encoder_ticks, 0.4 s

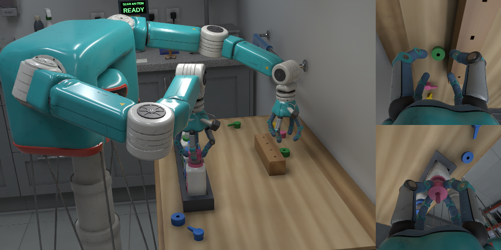R joints 71 37 -66 116 -100 96 84, 358 -92 167, 0 0 -100, -99 -11 0, 29, tips 0 -22 122, 21 0 122, 0 21 122, -22 0 122. L joints 75 36 -79 55 -91 76 -82, 588 239 85, 0 0 -100, -42 -91 0, 60, tips 0 37 123, 36 0 123, 0 -37 123, -37 0 123. Torso joints 535. Base. Camera 609 -1228 730, -21 90 -38, 98 21 -5
2858,2466,1302,3367,911,3142,3007,29,0,-22,122,21,0,122,0,21,122,-22,0,122,2900,2455,1151,2672,1012,2917,1119,60,0,37,123,36,0,123,0,-37,123,-37,0,123,535,0,0,2048

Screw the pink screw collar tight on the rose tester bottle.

2830,2453,1331,3366,893,3173,3624,14,0,-16,119,11,0,118,0,12,118,-13,0,118,2899,2454,1150,2671,1011,2917,1119,60,0,37,123,37,0,123,0,-36,123,-37,0,123,536,0,0,2048
